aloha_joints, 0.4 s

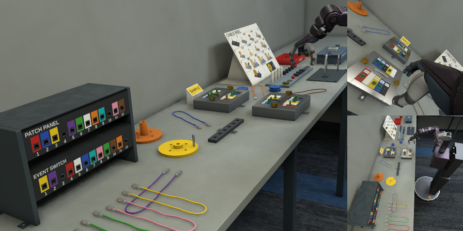R joints 113 81 -98 128 77 -72 44, 428 -273 193, -1 0 -100, 100 10 -1, 61, tips 12 3 104, 20 76 105, 5 76 105, -8 33 55, -18 33 50. Torso joints 641. Base. Camera -289 1181 529, 67 -67 -32, -72 -69 -8
[1.967, 1.419, -1.719, 2.238, 1.335, -1.254, 0.768, 0.75, 0.012, 0.003, 0.104, 0.020, 0.076, 0.105, 0.005, 0.076, 0.105, -0.008, 0.033, 0.055, -0.018, 0.033, 0.050, 0.641, 0.000, 0.000, 0.000]

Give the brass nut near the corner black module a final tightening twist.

done
